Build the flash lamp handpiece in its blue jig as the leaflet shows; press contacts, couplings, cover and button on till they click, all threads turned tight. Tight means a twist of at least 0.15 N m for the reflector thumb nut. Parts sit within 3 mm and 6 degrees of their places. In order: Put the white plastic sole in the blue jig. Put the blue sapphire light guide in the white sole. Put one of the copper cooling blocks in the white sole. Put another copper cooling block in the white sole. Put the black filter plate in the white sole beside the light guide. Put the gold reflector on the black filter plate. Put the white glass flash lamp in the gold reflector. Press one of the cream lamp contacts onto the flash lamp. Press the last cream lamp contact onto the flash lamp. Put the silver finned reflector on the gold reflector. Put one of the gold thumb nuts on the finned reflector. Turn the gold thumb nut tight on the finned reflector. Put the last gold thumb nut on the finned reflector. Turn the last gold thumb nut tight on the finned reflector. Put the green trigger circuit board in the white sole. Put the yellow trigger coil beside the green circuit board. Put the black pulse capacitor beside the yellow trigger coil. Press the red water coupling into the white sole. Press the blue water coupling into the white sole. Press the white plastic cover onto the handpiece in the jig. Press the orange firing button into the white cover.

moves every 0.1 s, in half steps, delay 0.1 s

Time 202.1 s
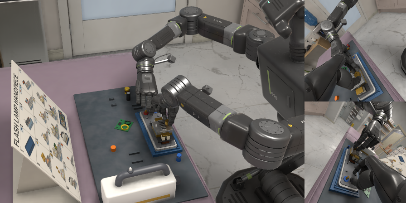C537 R506723536502596473511473404003t515534624i516560625m507543574r490540566l479539559e546679632 L520712509500600500521500402013t517468624i524441625m506440625r490459557l478459551e572661426

L500498500500510500500t499476490i498511496
Le499494502
hold
hold
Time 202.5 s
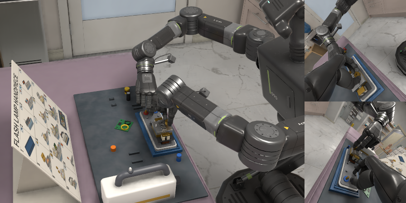C537 R506723536502596473511473404003t515534624i516560625m507543574r490540566l479539559e546679632 L520712509500600501510501400012t517467623i524441624m505440625r490457556l478459551e571662428

Rt499485502
L500498500500492500500t498488496i499505498m500506497
L500498500500482500500t500501500i500501500m500501500
L500498500500458500500i500499500m500499500
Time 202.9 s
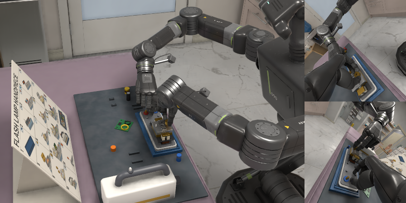C537 R506724536502596473511473404003t515534624i516560625m507543574r490540566l479539559e546679632 L520712510500600501515501401013t517469624i524441624m505441625r490457556l478459551e572661427

Rt499486503 L500498500498432501500t500501500i500498500m500498500e526430489
L502498499499418502500t500501500i500497500m500497500e532394503
L504496499502420501500i500497500m500497500
L504500501502426501500t501501499m500497500e526390547
